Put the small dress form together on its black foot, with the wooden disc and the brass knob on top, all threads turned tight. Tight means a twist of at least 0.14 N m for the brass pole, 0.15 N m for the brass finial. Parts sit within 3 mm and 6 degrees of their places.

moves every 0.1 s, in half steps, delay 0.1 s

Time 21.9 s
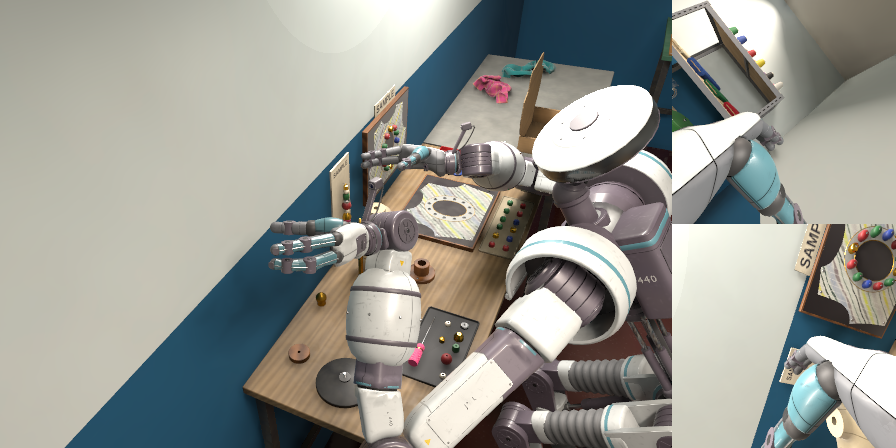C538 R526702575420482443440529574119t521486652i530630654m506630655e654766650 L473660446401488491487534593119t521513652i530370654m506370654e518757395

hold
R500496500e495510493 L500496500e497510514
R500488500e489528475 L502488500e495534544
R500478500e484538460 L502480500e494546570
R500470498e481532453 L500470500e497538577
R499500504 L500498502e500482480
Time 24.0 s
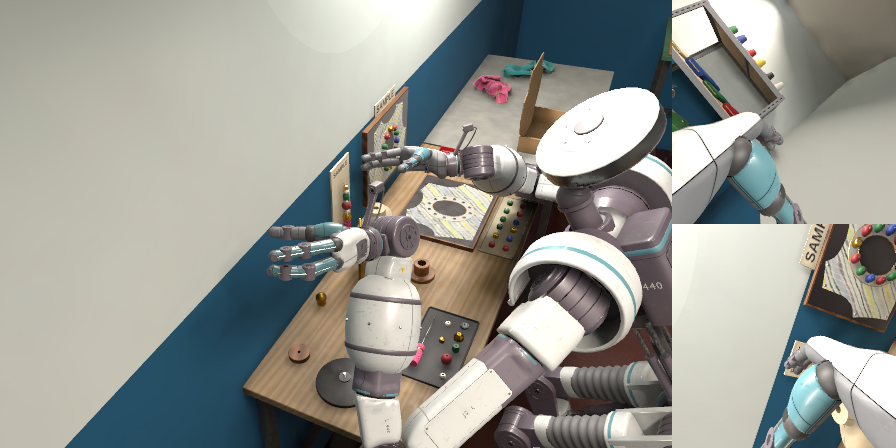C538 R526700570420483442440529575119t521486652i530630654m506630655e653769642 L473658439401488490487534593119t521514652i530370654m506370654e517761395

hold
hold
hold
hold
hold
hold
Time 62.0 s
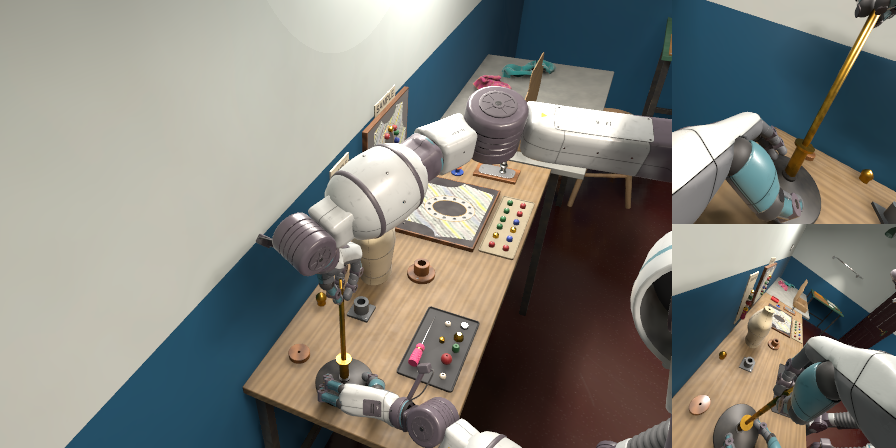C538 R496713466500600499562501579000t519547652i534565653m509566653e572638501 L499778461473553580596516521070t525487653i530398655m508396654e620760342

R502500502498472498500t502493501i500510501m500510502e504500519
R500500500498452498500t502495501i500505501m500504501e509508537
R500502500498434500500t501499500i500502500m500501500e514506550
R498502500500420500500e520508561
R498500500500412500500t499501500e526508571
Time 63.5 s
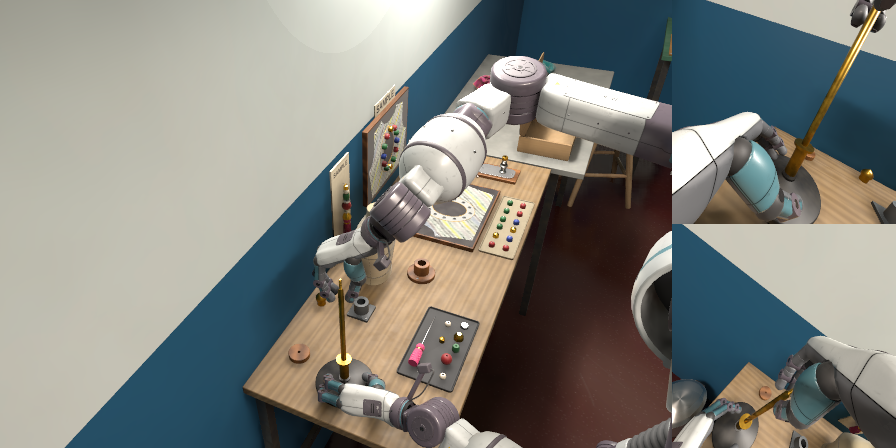C538 R497713466501600501404501529017t521540653i534576654m509577655e595641546 L499778460473553580596516521070t524487653i530398655m508395654e620760342

R498500502494418499500
R498504502494424499500e525514528
R496502501496430499500
R496502499496434499500
R496502499496434499500
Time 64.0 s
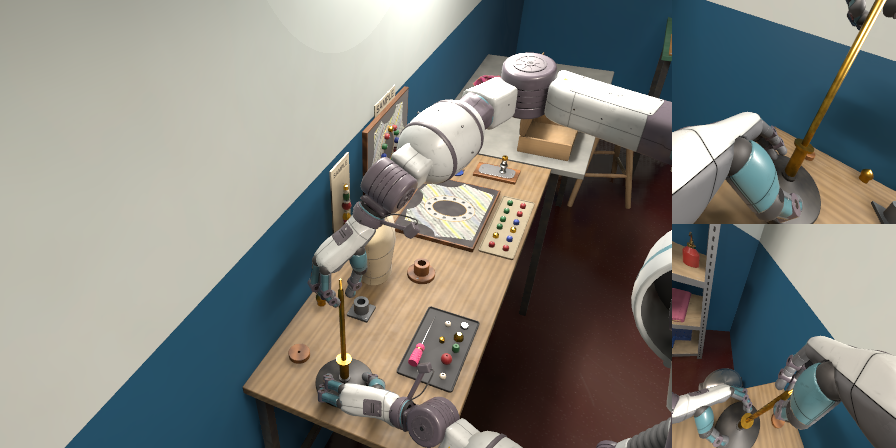C538 R497713467501600501409501458017t521540653i534576654m509577655e603643555 L499778461473553580596516521070t524487653i530398655m507395654e620760342

R496502501496434497500
R496500499496434497500e486588481
R496502499496430497500e476596467
R498504500496424497500
R496498499498422498500t500504500i500497500m500496500
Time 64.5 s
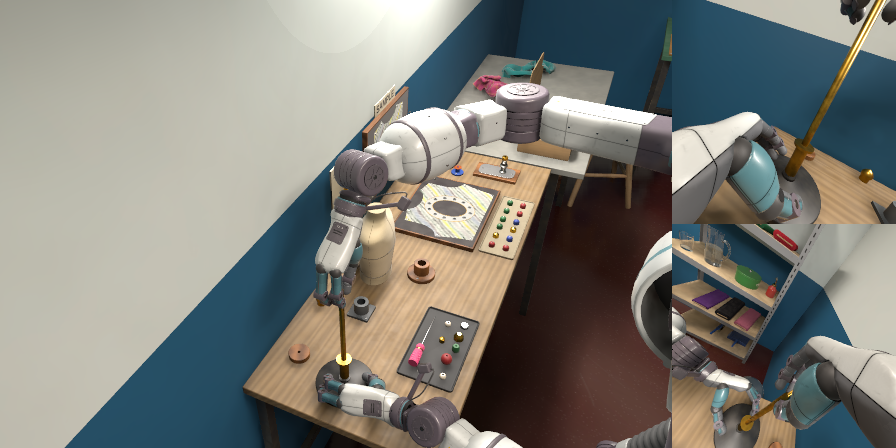C538 R497713467500600500449500414017t521540653i534576654m509577655e600661551 L499778461473553580596516521070t524487653i530398655m508395654e620760342

R496500497498428498500t500506500i500495500m500495500
R498502498499440496500m500495500e459502443
R498502500501456496500t500500499i500495500m500494500
R496500497500474498500t500499499i500495500m500495500
R498502498500488498500i500495500m500494500
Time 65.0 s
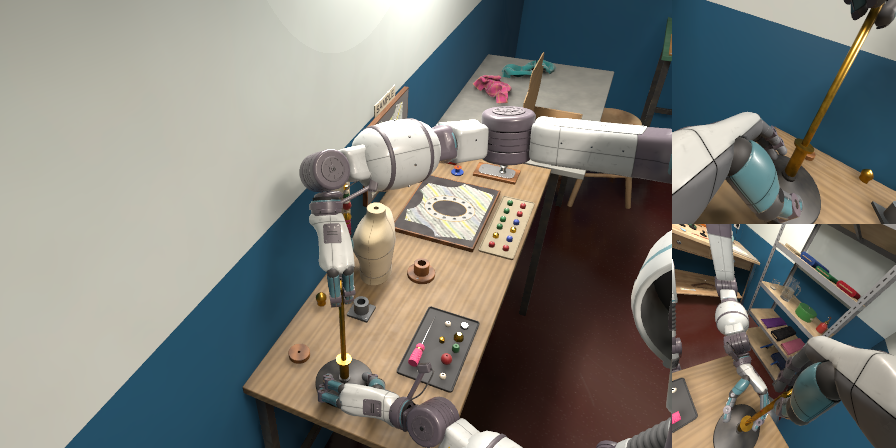C538 R497713467500600499505499400008t521543654i534571655m509571655e591665538 L499778461473553580596516521070t524487653i530398655m507396654e620760342

Ri500495500
Rt500505499i499499499m500499499
Rt501511497i499498498m500498497
Rt501512497i499498498m500497497
R498500500500502500500t501512497i499497499
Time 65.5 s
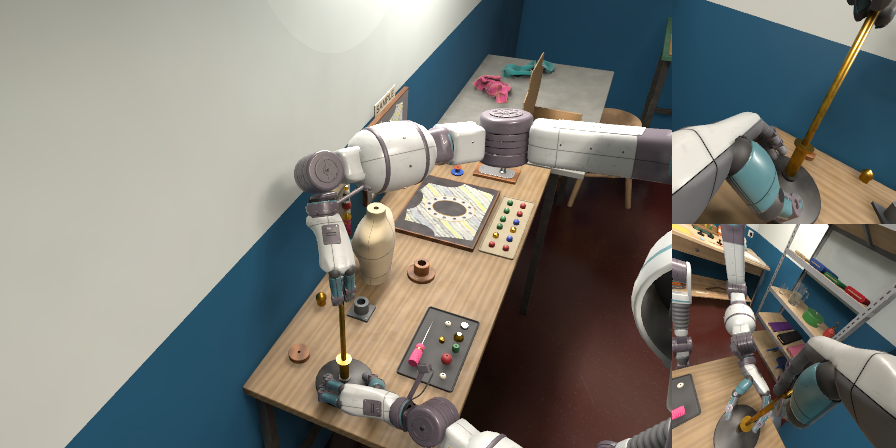C538 R497713467501600499511499401002t521543653i533566654m509565654e589665537 L499778460473553580596516521070t524487653i530398655m507396654e620760342

R498500498500510500500t501512496i499496498m499496498
R498500498500522500500t501513496i499495498
R498502498500540500500t502514496e525498536
R498502498500556500500t502514495m500496498
R498502498500572500500
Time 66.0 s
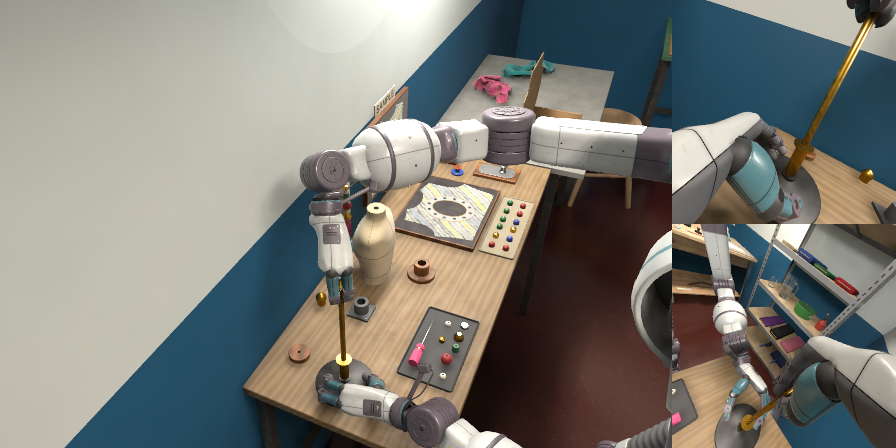C538 R496713467501600500495500400000t521545652i533566653m508563652e592665541 L499778460474553580596516521070t524487653i530398655m507396654e620760342

R498502498500580500500m500496499e544464562
R498502498498580502500i499495498e538442555
R498502498498574502500
R498502498500570502500
R498504498500568502500e513496515
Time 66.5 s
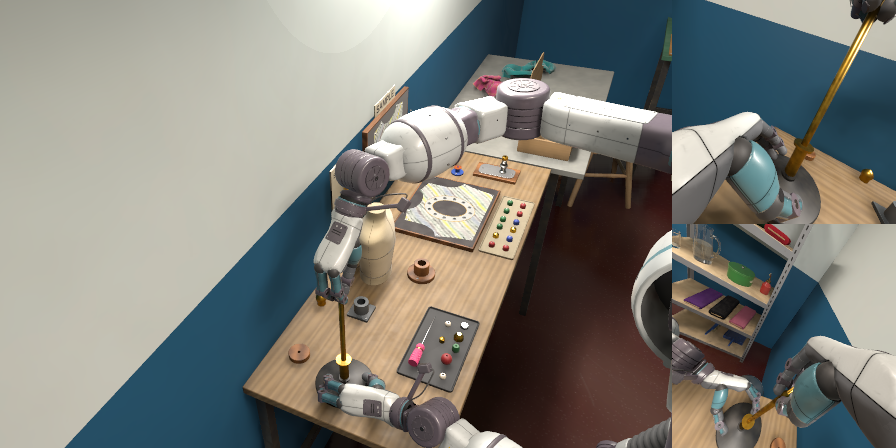C538 R496713467502600499439501421000t520546652i533566653m508562652e602655554 L499778460473553580596516521070t524486653i530398655m507395654e620760342

R498502498500568502500e507538506
R498502500502572502500
R496502499502576500500
R496502497502580500500
R496500499502586500500
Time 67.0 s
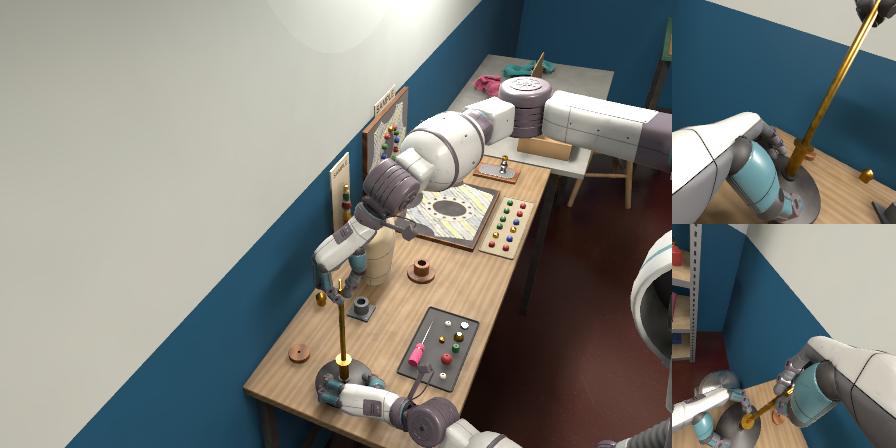C538 R497713467501600498402501479000t520546652i534566653m508562653e602656555 L499778460473553580596516521070t524486653i530398655m507395654e620760342

R496500499504590501500
R496500499504592501500
R496500499504592501500e443498427
R496498499504592499500
R496498501504592499500e444492415
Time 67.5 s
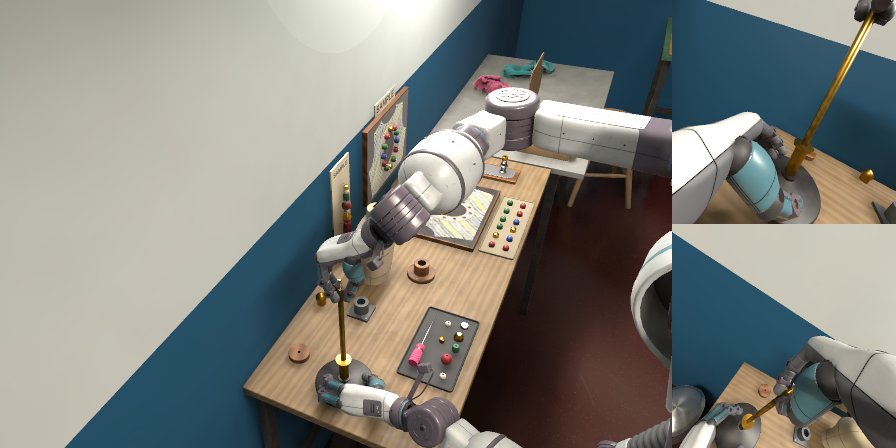C538 R497713466500600497417502555000t520546652i534566653m508562653e592657542 L499778460473553580596516521070t524486653i530398655m507395654e620760342

R496498501504592499500e446470413
R498498502504592499500e450456414
R498498502505592497500e454458413
R498498502503592496500e460458414
R497496504502592498500e464444415
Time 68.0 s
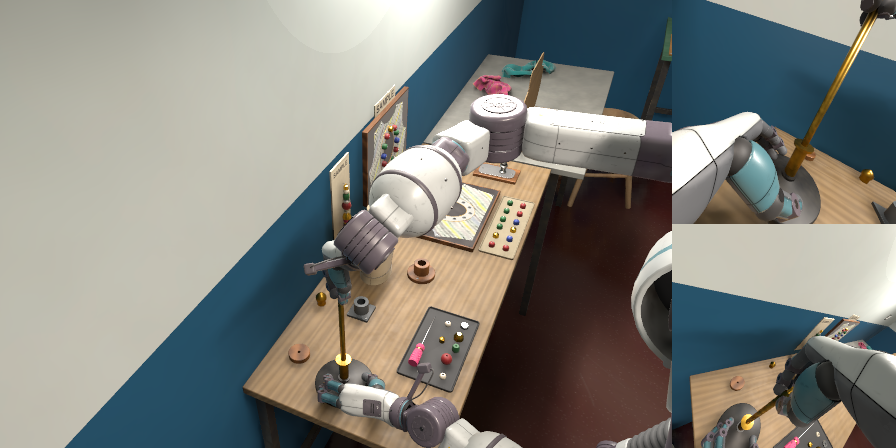C538 R497713466500600498476502597000t520546652i534566653m508562653e579651521 L499778460473553580596516521070t524486653i530398655m507395654e620760342

R497498504502588498500e471438421
R499496504502578498500e478450430
R499496504500564498500t503513496m500497498e483466445
R499496504500548498500t502507498i499499499m500502499e490480461
R500496502500528498500t501498501i500506501m500509501e493488476
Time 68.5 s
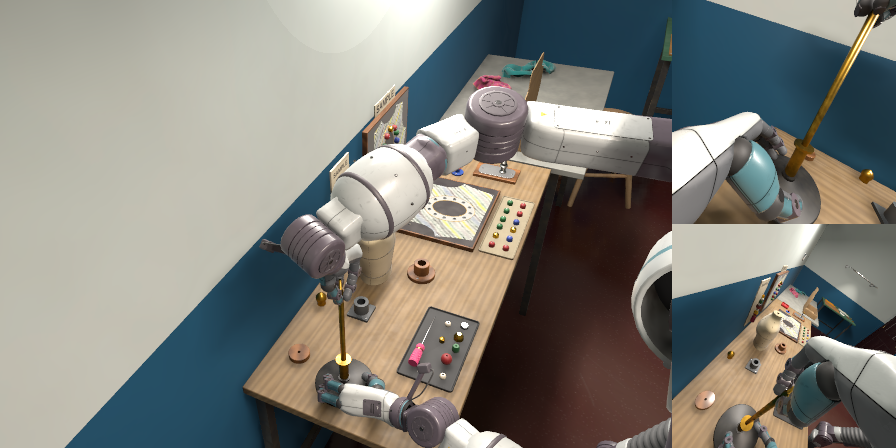C538 R496713466500600499554501584000t520546652i534566653m509563653e573639504 L499778460473553580596516521070t524487653i530398655m508395654e620760342

R500496502500502498500t501494501i500510501m500511501
R500498502498478498500t501494501i500509501m501512502e503500513
R500500502498456498500t501494501e508506530
R500504502498440500500t501498501m500503501e513512546
R500504500500424500500i500499500e518518561
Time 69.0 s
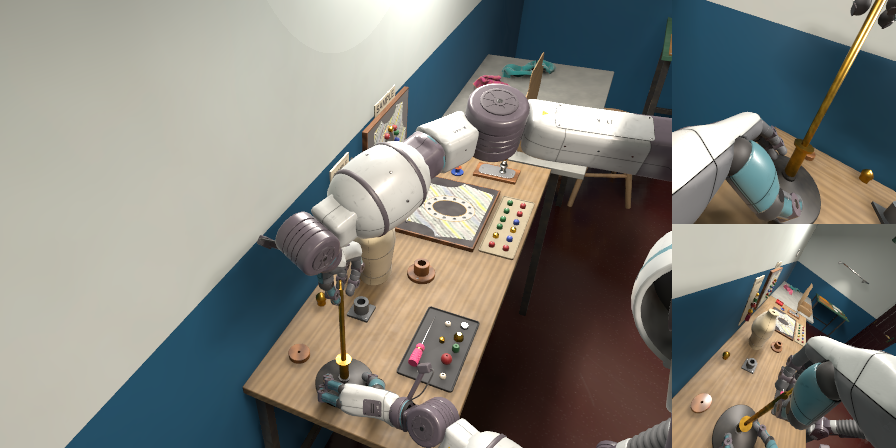C538 R496713466501600499550500586016t521540653i534576654m509577654e573638504 L499778461473553580596516521070t524487653i530398655m508395654e620760342

R498500500500414500500t500501500i500499500m500499500
R500504500498412500500e529508575
R500500502498410500500e536516583
R500504502498410500500e539526588
R498502502498410502500
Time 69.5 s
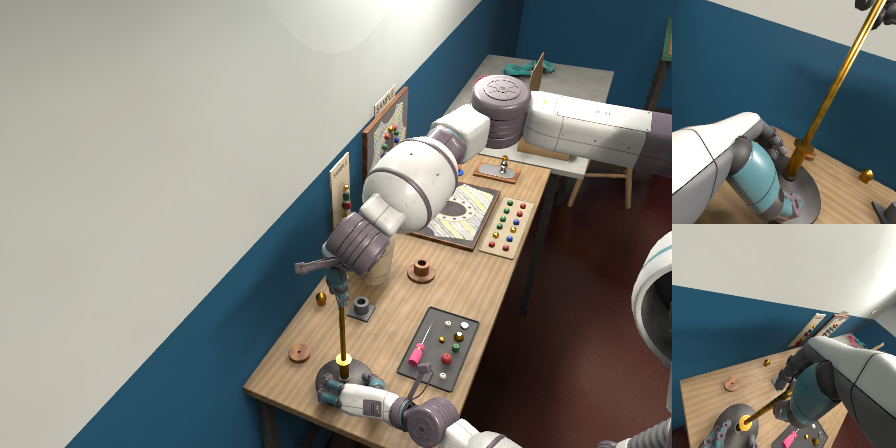C538 R496713466502600499477501597016t522540654i534576655m509576654e579641521 L499778460473553580596516521070t524487653i530398655m508395654e620760342

R498504502496410501500
R498500502498410500500e553488580
R500502502498410500500
R500502500496410499500e557498573
R500504502494410499500
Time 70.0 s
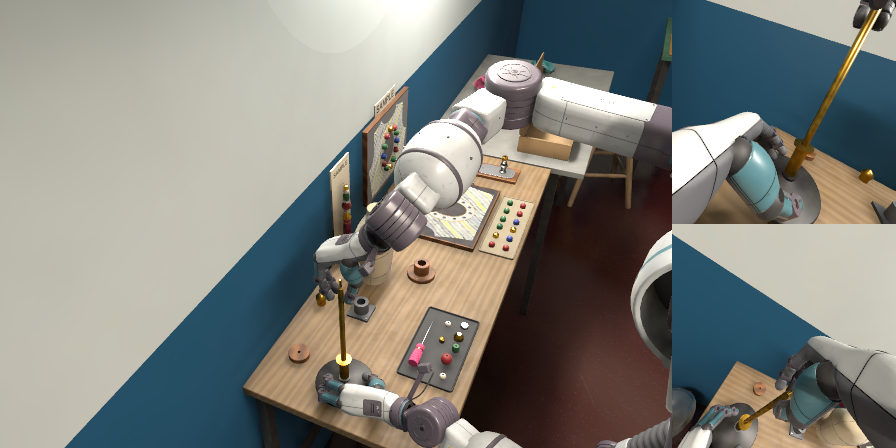C538 R496713466501600501413501549016t521540654i534576655m509576654e591641541 L499778460473553580596516521070t524487653i530398655m508395654e620760342

R497502504494412499500e548508557
R498504502496416499500
R496502501496422499500
R496500501494428499500e520516520
R496502501494432499500
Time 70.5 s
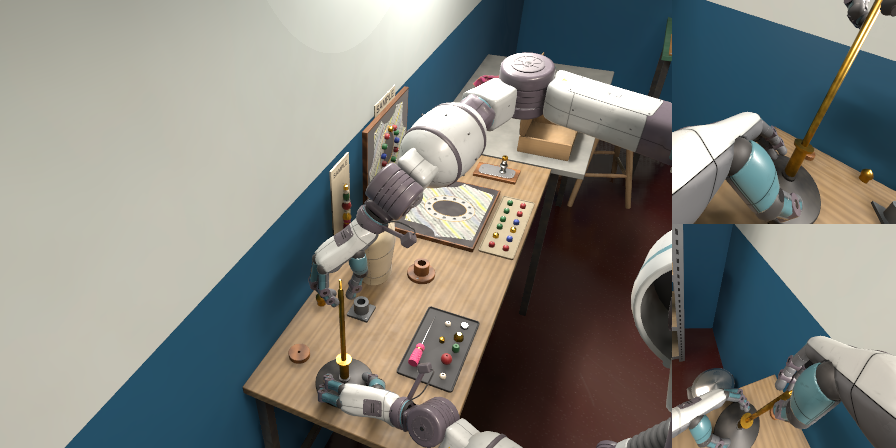C538 R497713466501600501403501474016t521540654i534576655m509576654e601643554 L499778461473553580596516521070t524487653i530398655m508395654e620760342

R498502502496434499500
R498504500496434497500
R496500499496434497500e487580485
R496500499496432497500e479596471
R496504499496426497500
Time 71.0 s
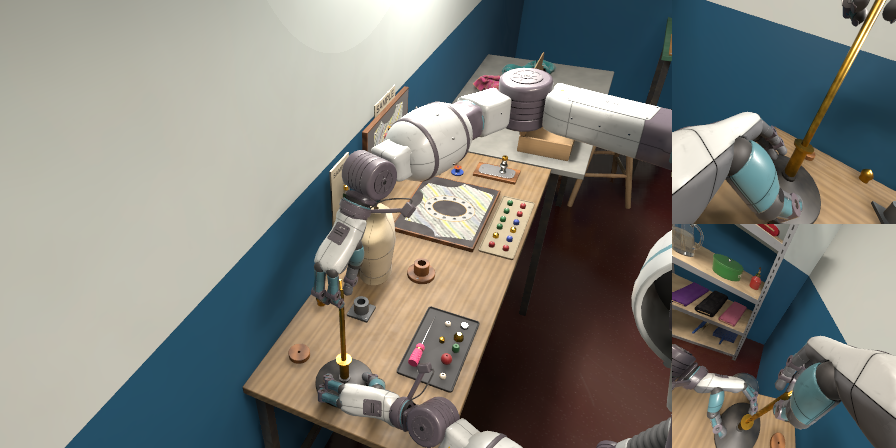C538 R497712467500600500436500423016t521540654i534576655m509576654e602654554 L499778461473553580596516521070t524487653i530398655m507395654e620760342

R496498499498422498500t500503500i500498500m500498500
R496500497498426498500t500506500i500495500m500495500
R496502497498434498500t500506500m500495500
R498500498498452498500t500501500i500495500m500495500e463496452
R498500498501468496500i500495500m500495500
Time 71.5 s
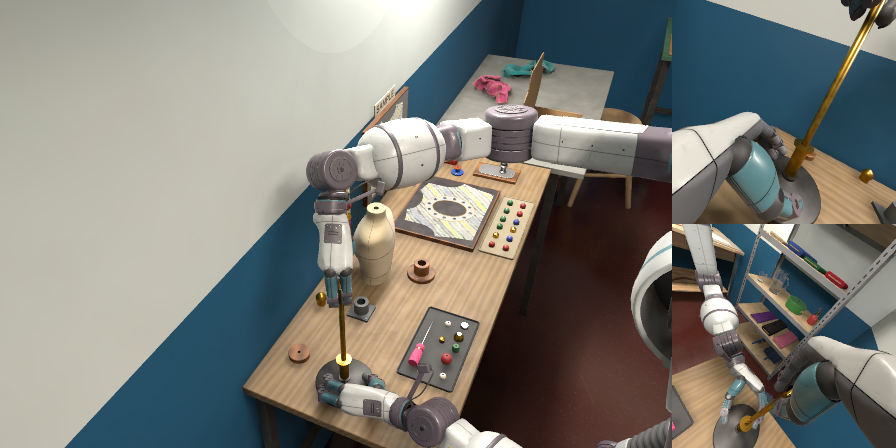C538 R496713467500600499496499400009t522543654i534572655m509572655e593666541 L499778461473553580596516521070t524487653i530398655m508395654e620760342

R498500498501484496500i500495500m500495500
Rt500504499i500498500m500499500
R498502500t500509498i499499499m500499499
Rt501514496i499497498m499497498
R498502500500502500500t501519494i499494498m499494497
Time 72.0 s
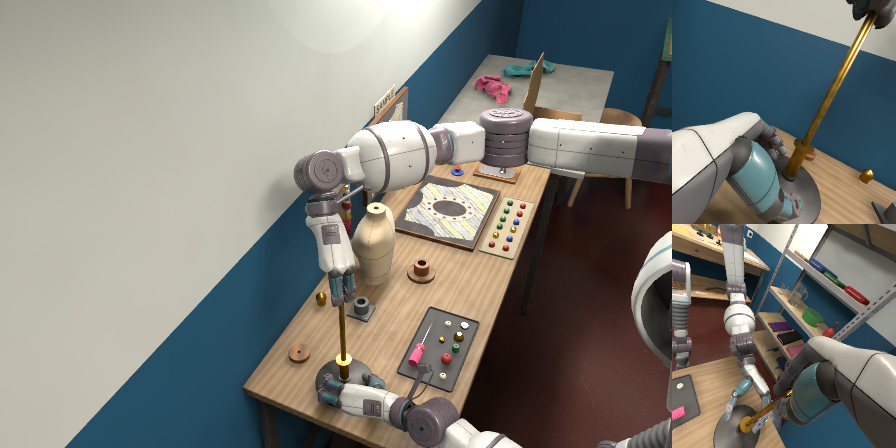C538 R496713467501600499510499401004t522543654i533567654m509567654e589665536 L499778460473553580596516521070t524487653i530398655m507395654e620760342

R498502498500512500500i499494498
R499502496500526500500t501517495
R499504496500544500500m500496498
R499504494500558500500t502517494e537494550
R499504496500574500500
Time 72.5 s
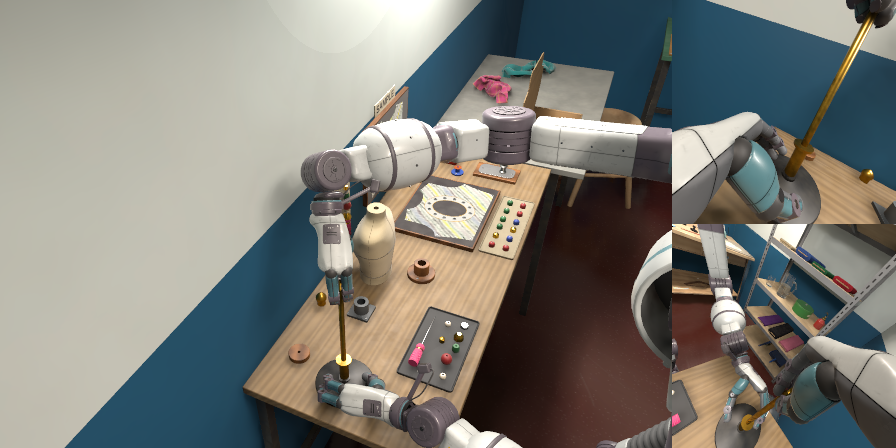C538 R496713467501600500493500400000t521546653i533565654m509565653e593665541 L499778460473553580596516521070t524487653i530398655m507395654e620760342

R497504495500582500500e543458560
R497506495498580502500e537444550
R498506498498572502500
R498506498500570502500e520464522
R497506495500570500500e512504511
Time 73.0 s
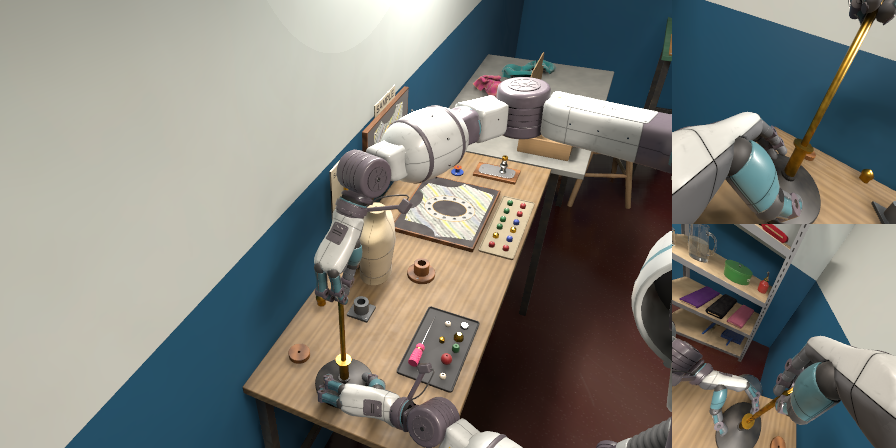C538 R497713467501600500437501422000t520547653i533565654m509565653e602654554 L499778460473553580596516521070t524486653i530398655m507395654e620760342

R495504497500570502500e505536503
R494504499500574502500
R496504499502578502500
R495504497502582500500
R494504499502588500500
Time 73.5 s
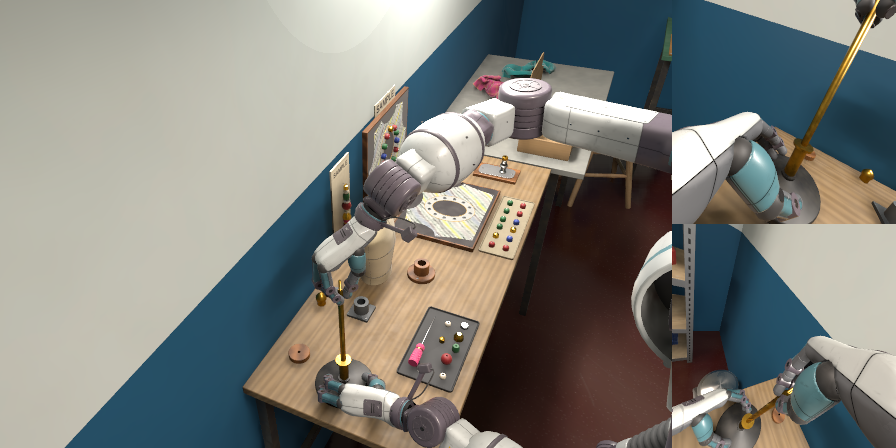C538 R497713467501600499402501482000t520547653i533565654m509565653e602656554 L499778460473553580596516522069t524486653i530398655m507394654e620760342

R494502499502592500500e454498448
R496502499502592500500
R496502499504592501500e445498428
R496502501504592499500
R496502501504592499500e444488415
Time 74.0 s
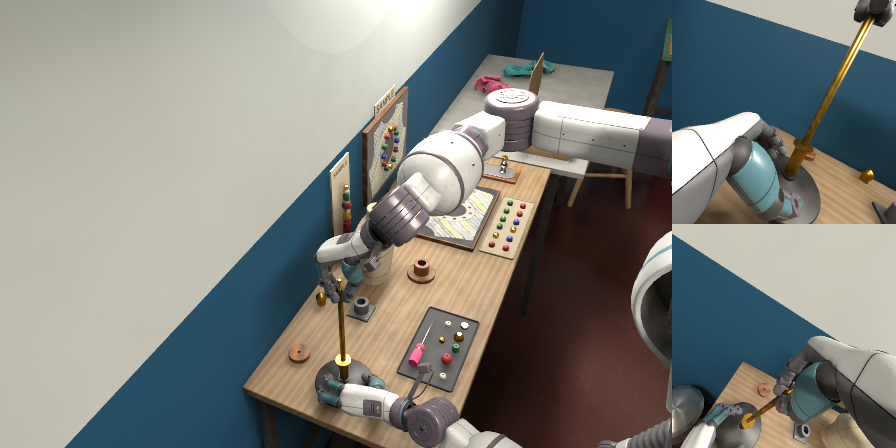C538 R497713466501600497419502558000t520547653i534565654m509565653e591657541 L499778460473553580596516522070t524486653i530398655m507394654e620760342

R496500501504592499500e446468415
R496500501504592499500e450456414
R498500502504592499500e456460414
R497500504504594499500e462456415
R497500504502592498500e466442416
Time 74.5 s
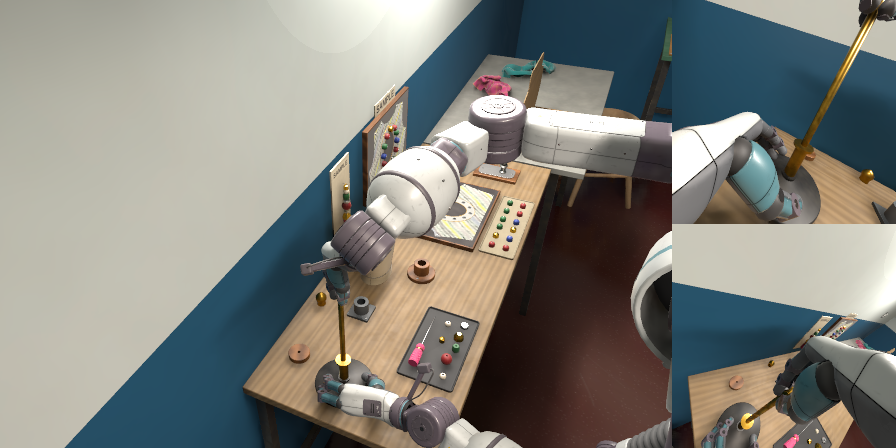C538 R496713466500600498487502599000t520547653i534565654m509566653e579651520 L499778460473553580596516522070t524486653i530398655m507395654e620760342

R499500504502586498500e473440423
R499498504502576498500e481452435
R499498504500562498500t503514495i499496498m499496498e486470450
R499498504500544498500t502506497i499501499m500501499e491482465
R499498504500522500500t501496500i501508501m500508501
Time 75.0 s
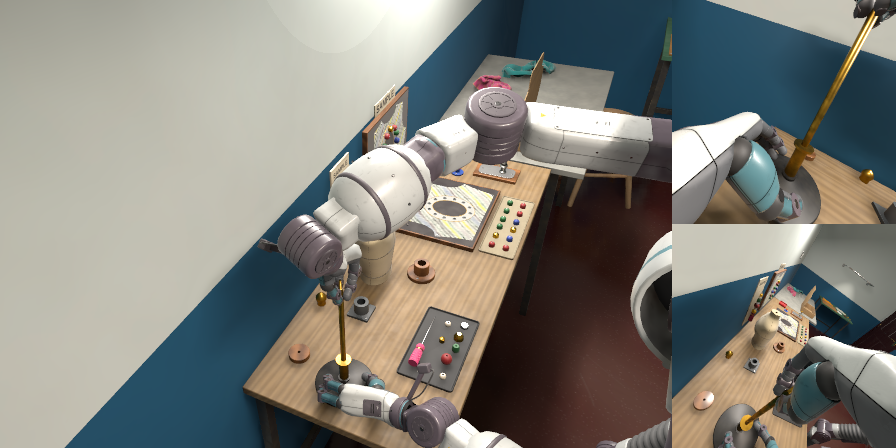C538 R496714466501600499556501583000t520547653i534566654m509566653e573639503 L499778460473553580596516521070t524487653i530398655m508395654e620760342

R500498502500498500500t501493501i500510501m501510501
R502500502500474500500t501492501i500509501m500510502e505500517
R500504500500452498500i500504501m500505501e510508531
R498504500498436498500t500498500i500501500m500501500e513514546
R498502500498422500500e520514563
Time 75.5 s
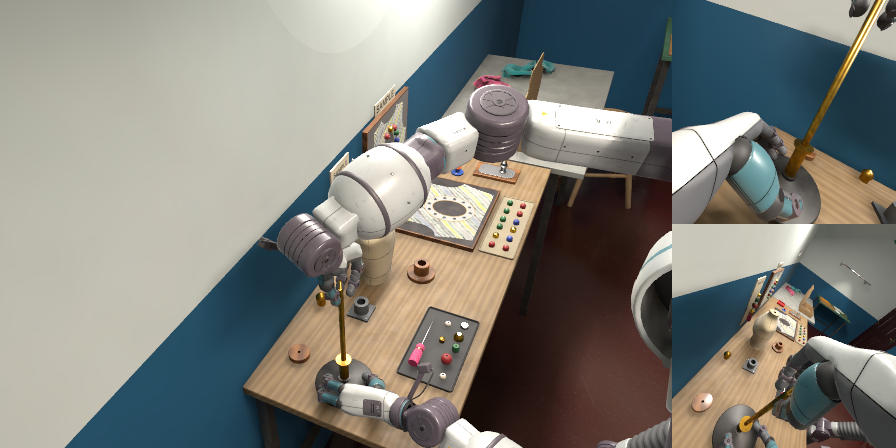C538 R496713466501600499549500587017t521539653i534577655m509577655e573638504 L499778461473553580596516521070t524487653i530398655m508395654e620760342

R500502502498414502500t500501500
R500502502498410502500e531506578
R500502500500410500500e536522583
R500504500498410500500e540526586
R500504502498410500500
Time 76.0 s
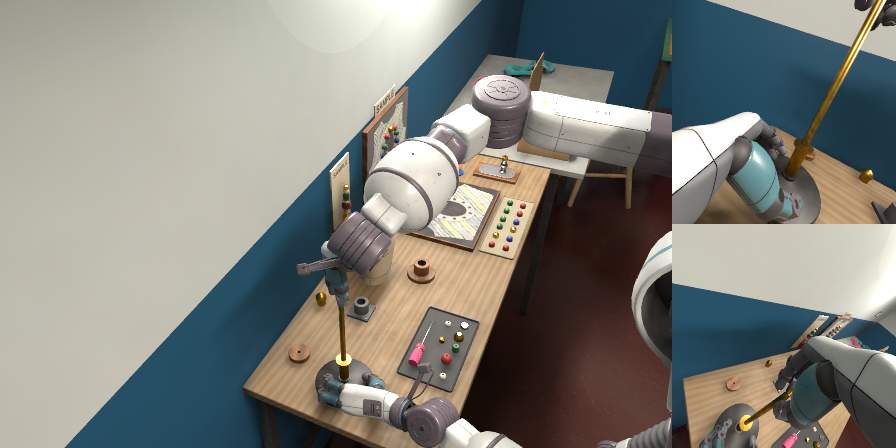C538 R496713466501600499474501597016t521540653i534576655m509577654e580641522 L499778460473553580596516521070t524487653i530398655m507395654e620760342

R498500502498410502500
R500502502496410501500e553490580
R500502502496410499500
R498502502496408499500e555500572
R498504500494408499500
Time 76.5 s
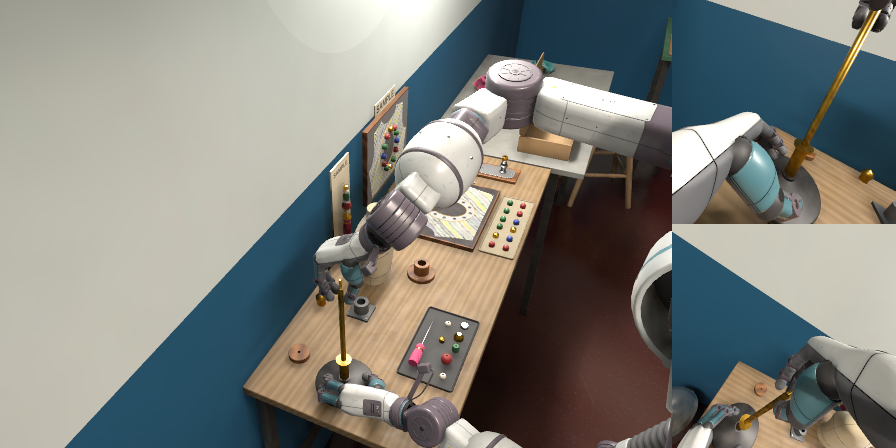C538 R496713466501600501412501547016t521540653i534576655m509577654e592641542 L499778460473553580596516521070t524487653i530398655m507395654e620760342

R498502502494412499500e546508554
R498502502496418499500
R498500502496424501500
R498502502494430499500
R496502501494434499500e508524510
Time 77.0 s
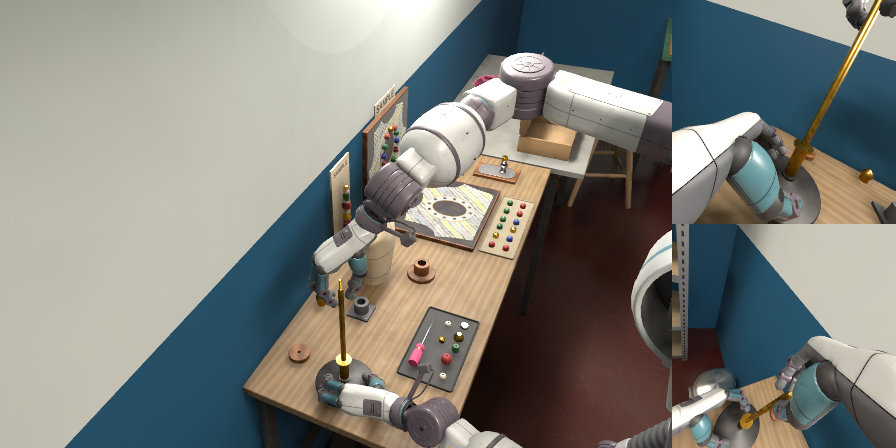C538 R497713466501600501404501471016t521540653i534576655m509577654e602643554 L499778461473553580596516521070t524487653i530398655m508395654e620760342

R496502499496434499500
R496500499496434499500
R496500497496434497500e488588481
R496500499496430497500e478598467
R498504500496422497500
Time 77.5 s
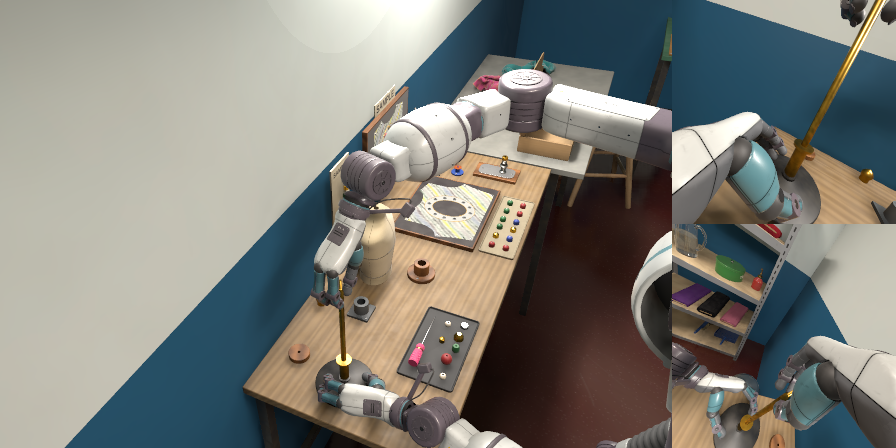C538 R496713466500600500437500422016t521540653i534576655m509577654e601655553 L499778461473553580596516521070t524487653i530398655m507395654e620760342

R496502499498422498500t500502500i500497500m500497500
R496500497498428498500t500505500i500495500m500495500
R498500498498438498500i500495500m500495500
R498500498500454498500t500499500i500495500m500495500e466494454
R498500498501472496500i500495500m500495500
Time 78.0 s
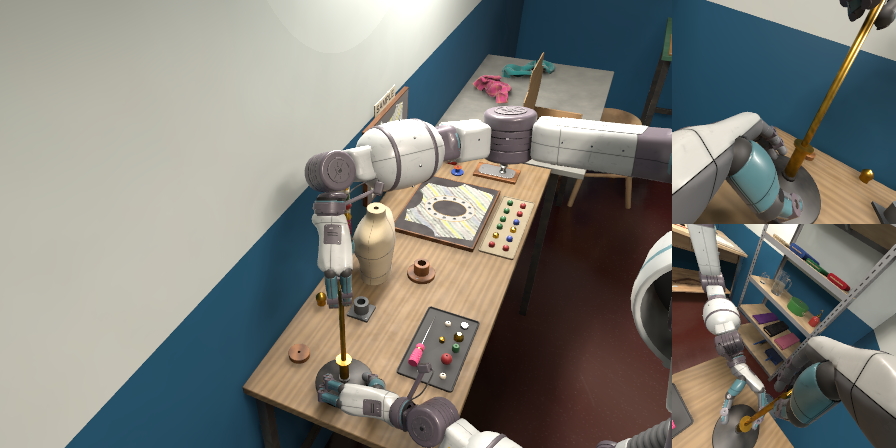C538 R496713467500600498497498400010t522542654i534572655m509572654e592666541 L499778461473553580596516521070t524487653i530398655m508395654e620760342

R496500497501488496500i500495500m500495500
Rt500502500m500498500
Rt500506499i499499499m500500499
R500502502500500500500t501512497i499498498m500498498
Rt501516495i499496497m499496497
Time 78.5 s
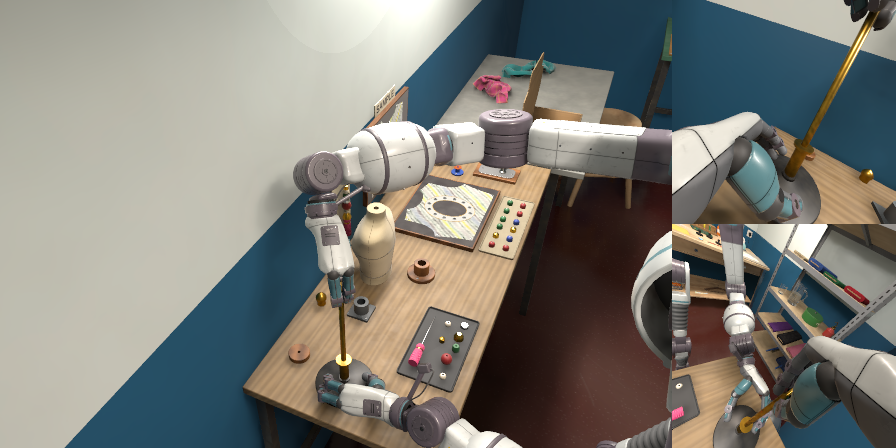C538 R496713466501600499510499401005t522541654i534566655m509567654e589665536 L499778460473553580596516521070t524487653i530398655m507395654e620760342

Ri499495498m499496498
R498500498500504500500t502514495i499494498m500496498
R499500496500514500500t502514495m500497499
R499502496500528500500
R498502498500546500500e528496542
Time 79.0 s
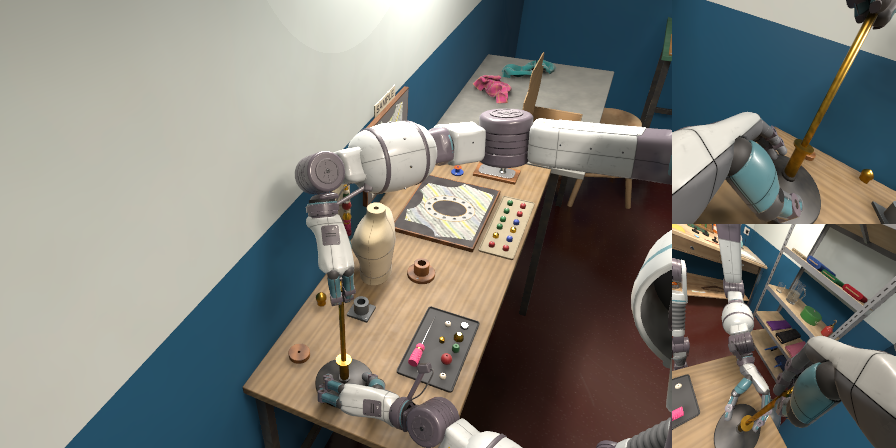C538 R496714467501600499506499400000t521545652i534566653m509563652e590665537 L499778460473553580596516521070t524487653i530398655m507395654e620760342

R499502496500562500500t502514496
R499502496500576500500
R498502498500582500500m500498499e543454558
R498504498500578502500
R498502498500572502500e528440534
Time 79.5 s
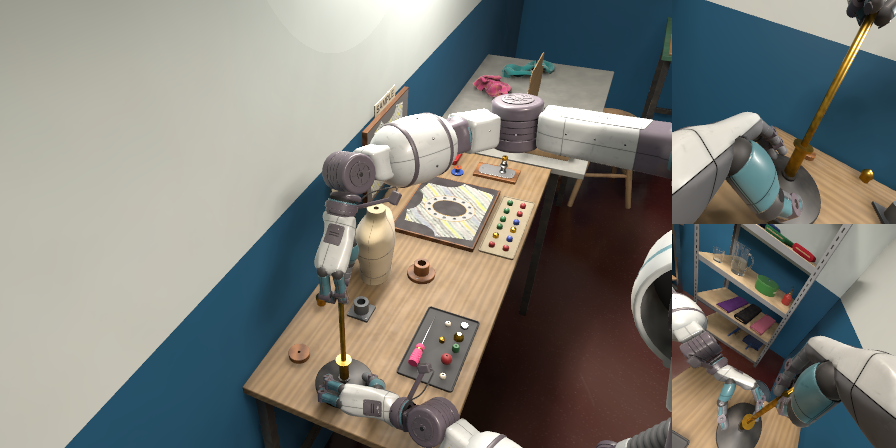C538 R496713467502600500452501413000t518546652i534564653m508563652e599660550 L499778460473553580596516521070t524486653i530398655m507395654e620760342

R498504498500568502500e518468522
R497504495500568502500e512514511
R496502497500572502500e505538503
R496502497500576502500
R496502497502578502500
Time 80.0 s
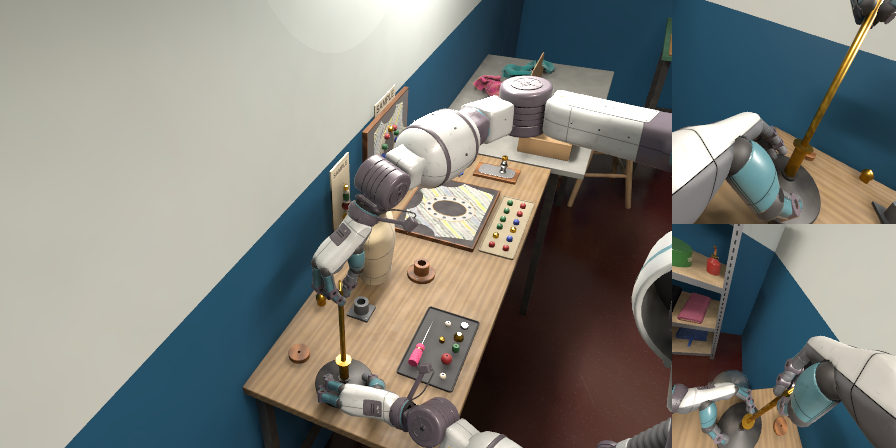C538 R497713467502600499409501459000t518547652i534564653m509563652e603656555 L499778460473553580596516521070t524486653i530398655m507395654e620760342

R496502497504582501500
R496502497504586501500
R494500499502590500500e452496445
R496500499502592500500
R496500499504592501500e444500425
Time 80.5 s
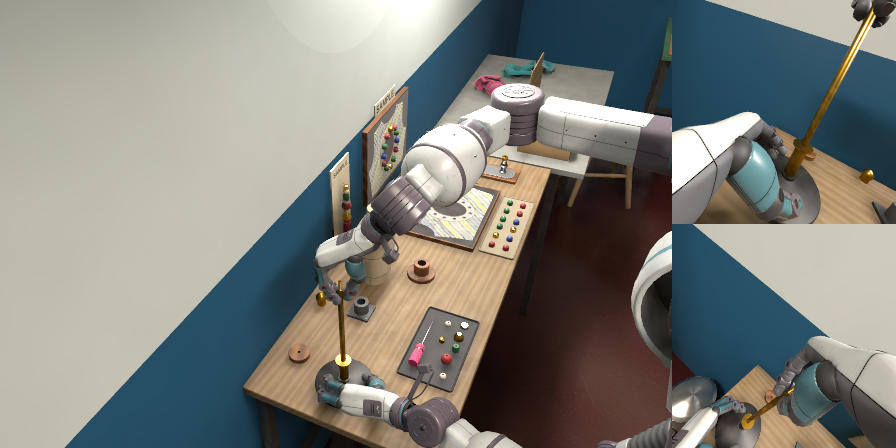C538 R497714466501600498405502532000t518547652i534564653m509563652e596657547 L499778460473553580596516521070t524486653i530398655m507394654e620760342

R496500499504592499500
R496500499504592499500e444482413
R496498499504592499500e446462413
R496498501504592499500e451452412
R498498502505592497500t505513496i498494498m500496498e456462414
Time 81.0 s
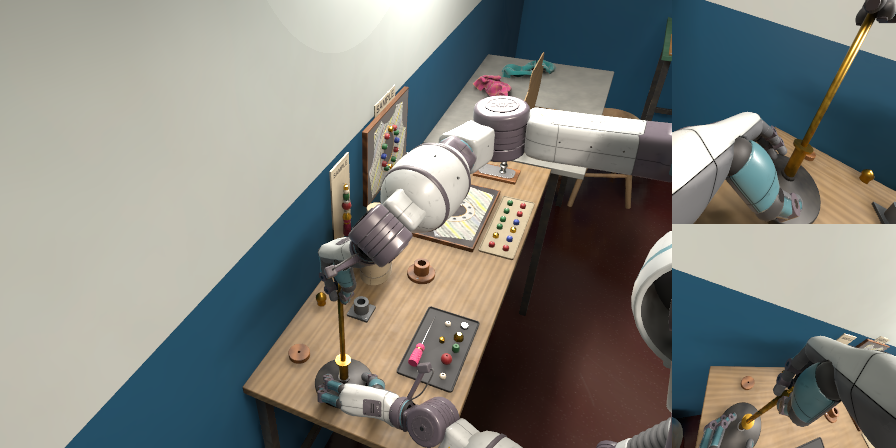C538 R496714466500600498459502591000t518547652i534565653m509564652e583655528 L499778460473553580596516522070t524486653i530398655m507395654e620760342

R498498502505592497500e460454414
R498498502502592498500e466440416
R497498504502584498500e475440423
R497498504502574498500m499496499e481454433
R500498502500558498500t504511497i499496498m499498499e487474452
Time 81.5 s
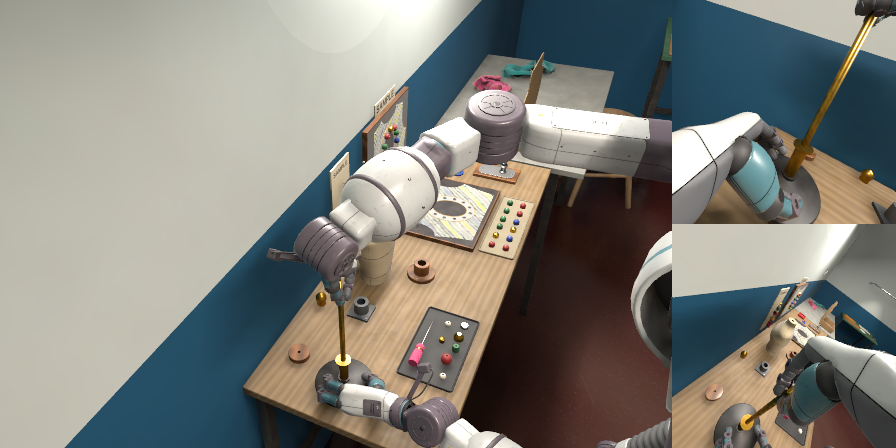C538 R496714466500600499532501595000t518547652i534565654m509564652e574642507 L499778460473553580596516521070t524486653i530398655m507395654e620760342

R500498502500540498500t504503499i500502500m500504501e492486468
R499498504500516498500t503495501i500509501m501511502
R500498502500492498500t503492501i500509501m501512502
R502500502498468500500t502492501i500509500m501511501e505500524
R500502502498450500500t501496501i500504500m500504500e510510539
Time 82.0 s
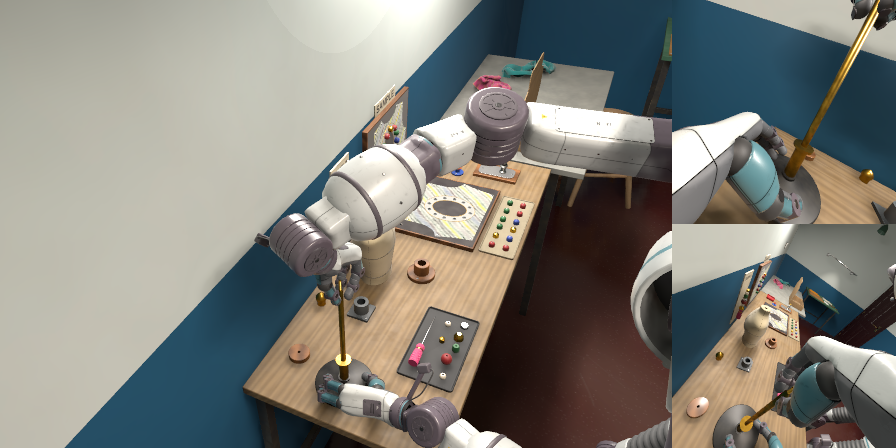C538 R496714466501600499561500579009t521543653i534572654m509573654e572638500 L499778460473553580596516521070t524487653i530398655m508395654e620760342

R500504502498432500500e514516554
R498502500500420500500t500501500m500499500e520512563
R500502500500412500500m500499500e526506571
R500500500498410500500e531504578
R500502500498410500500e538520585
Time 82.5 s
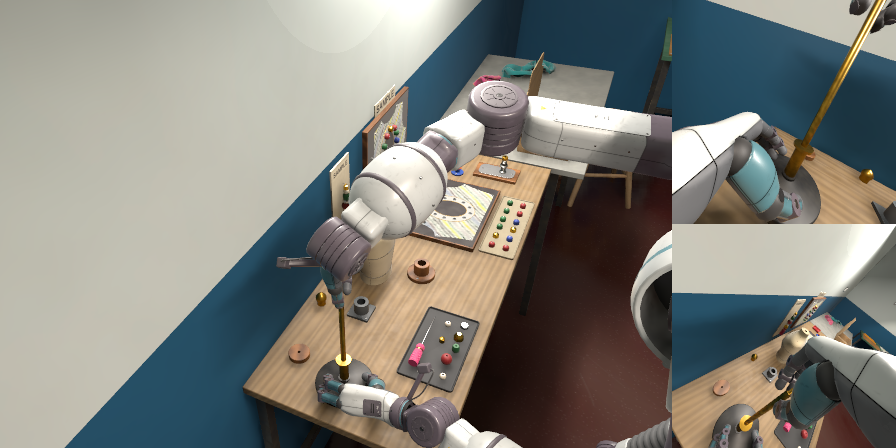C538 R496714466501600500503500600017t522540653i534577654m509577654e576640514 L499778460473553580596516521070t524487653i530398655m508395654e620760342

R500504502498410500500
R498502502498410502500
R498502502496410501500
R500504500496410499500
R500502502496410499500e554498576
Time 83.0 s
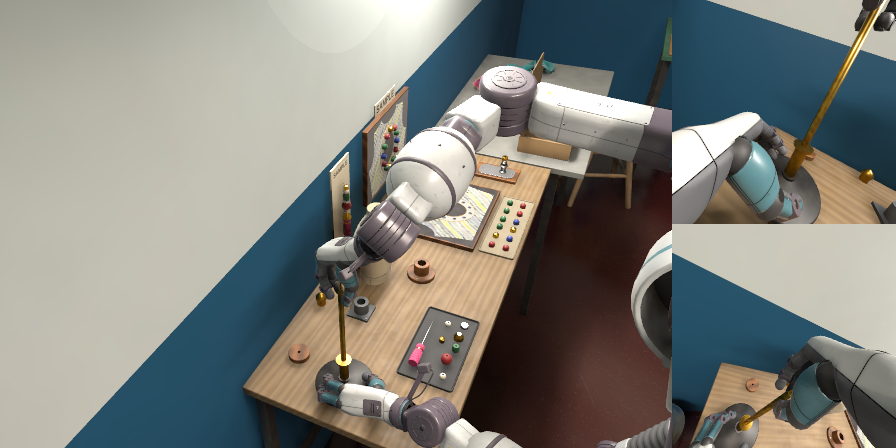C538 R496714466501600500429501570016t522540653i534577654m509576654e587641535 L499778460474553580596516521070t524487653i530398655m508395654e620760342

R498502502496410499500
R498502502496410499500e552506564
R498504502496412499500
R498502502494418499500e537510540
R498502502494424499500
